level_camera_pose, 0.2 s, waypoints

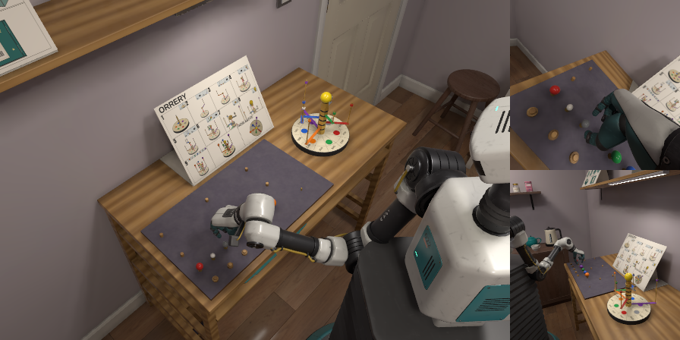R -84 1042 659, 0 100 0, -88 0 47, 19, tips 15 23 124, 15 70 125, 6 44 74, -10 40 66, -21 39 60. Base. Camera 1902, 0 75 67, 100 0 0
R479760415500600500412500547019t500500500i500500500m500500500r500500500l500500500 B500500500

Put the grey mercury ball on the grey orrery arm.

R478765414500600500412500548019
